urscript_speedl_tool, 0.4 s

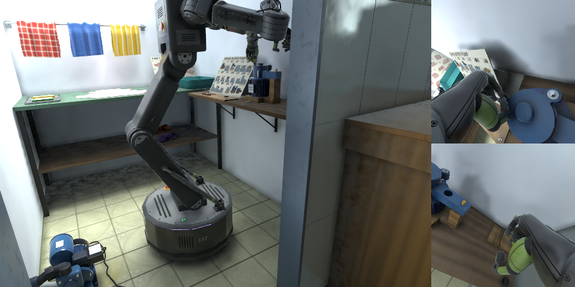R 323 -9 1332, 0 100 0, 87 0 50, 23, tips 17 21 106, 17 73 107, 6 44 74, -10 40 66, -21 39 60. L 240 60 1670, -1 100 0, -15 0 -99, 2, tips 18 -34 105, 18 -59 107, 6 -43 72, -9 -40 64, -21 -39 57. Base. Camera 1027, -1 32 95, 100 3 0

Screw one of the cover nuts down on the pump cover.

speedl(in_tool([0.001, -0.001, -0.001, 0.00, 0.00, 0.00]), a=5) # right
rq_move(192) # right
set_thumb([0.000, 0.000, 0.000]) # right
set_index([0.000, 0.000, 0.000]) # right
set_middle([0.000, 0.000, 0.000]) # right
set_ring([0.000, 0.000, 0.000]) # right
set_little([0.000, 0.000, 0.000]) # right
speedl(in_tool([0.001, -0.006, 0.002, 0.02, 0.00, 2.15]), a=5) # left
rq_move(255) # left
set_thumb([0.000, -0.003, 0.000]) # left
set_index([0.000, 0.003, -0.001]) # left
set_middle([-0.001, 0.000, -0.007]) # left
set_ring([0.000, -0.001, -0.008]) # left
set_little([-0.001, 0.000, -0.004]) # left
set_base([0.000, 0.000, 0.000])
